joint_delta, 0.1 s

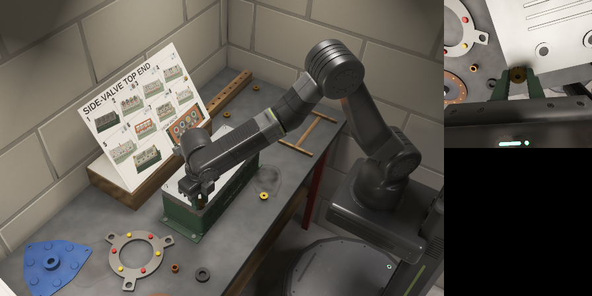R joints -53 43 74 0 63 -118, 451 404 157, 0 0 -100, -16 -99 0, 27. Torso joints 463. Base. Camera -27 996 1149, 39 -58 -71, -82 -57 0

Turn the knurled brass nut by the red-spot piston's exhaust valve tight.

R500501499500501775473 B500500500
